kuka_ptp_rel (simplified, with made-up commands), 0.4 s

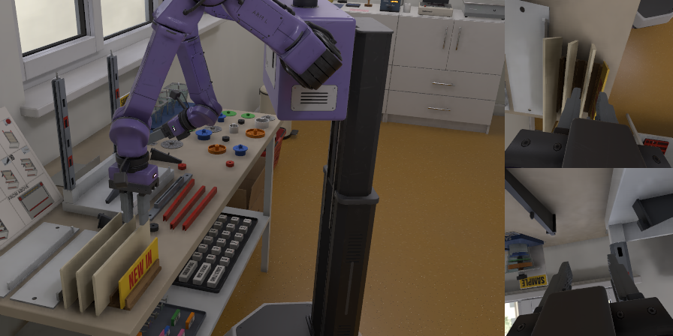R joints 109 -8 5 124 -125 -89 32, 458 -265 872, 81 -32 -50, 36 93 0, 56. L joints 133 12 -4 110 -6 -26 -104, 454 314 905, 0 0 -100, -94 35 0, 26. Torso joints 825. Base. Camera 315 1416 1521, -9 -91 -41, -100 9 3

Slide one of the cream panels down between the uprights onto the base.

L: PTP_REL {A1 -6.87, A2 4.72, A3 -0.52, A4 -8.04, A5 -1.56, A6 -0.90, A7 -2.81}
